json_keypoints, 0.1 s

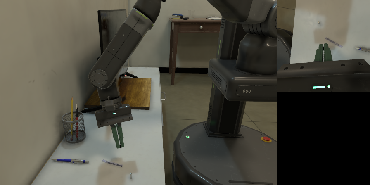R 288 -494 74, 25 20 -95, 30 -95 -12, 3. Camera 823 -389 481, -92 -7 -39, -7 100 -1
{"arm": {"points": [258.2, -517.5, 187.2, 285.0, -483.0, 74.9, 291.8, -504.4, 72.2]}}

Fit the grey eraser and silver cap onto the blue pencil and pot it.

{"arm": {"points": [256.8, -509.6, 189.7, 294.2, -496.6, 76.0, 292.2, -516.5, 74.8]}}
